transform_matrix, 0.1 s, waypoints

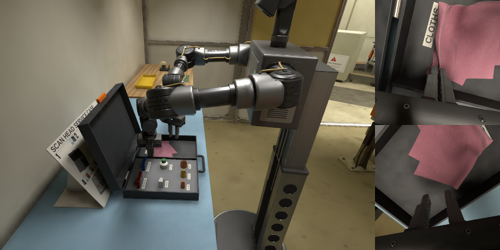R 470 -41 81, 0 0 -100, 94 -35 0, 26. L 562 78 30, 3 -17 -99, -98 -19 0, 3. Base. Camera 284 967 697, 10 -88 -47, -99 -13 3
right matrix: 0.353 0.936 -0.003 0.470 0.936 -0.353 0.003 -0.041 0.001 -0.004 -1.000 0.081; gripper: 0.026
left matrix: 0.188 -0.982 0.034 0.562 -0.967 -0.191 -0.168 0.078 0.171 -0.002 -0.985 0.030; gripper: 0.003
base: 0.000 0.000 0.000

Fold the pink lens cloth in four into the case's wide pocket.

right matrix: 0.687 0.726 -0.003 0.465 0.726 -0.687 0.005 -0.019 0.002 -0.005 -1.000 0.067; gripper: 0.030
left matrix: 0.196 -0.980 0.036 0.562 -0.966 -0.199 -0.168 0.078 0.172 -0.002 -0.985 0.030; gripper: 0.005
